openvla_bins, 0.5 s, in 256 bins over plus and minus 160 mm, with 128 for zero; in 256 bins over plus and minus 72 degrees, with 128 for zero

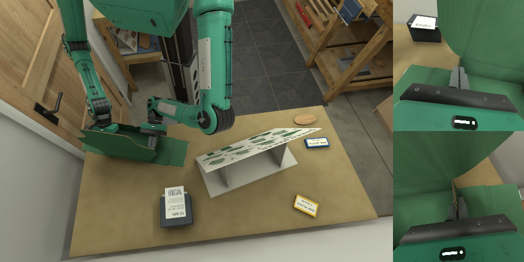R -427 77 957, -4 88 48, -99 -11 12, 2. L -204 87 889, -11 99 -5, -99 -10 12, 2. Base. Camera 876, -6 -46 -89

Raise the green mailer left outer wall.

128 128 128 128 128 128 3 128 128 129 128 128 128 37 128 128 128
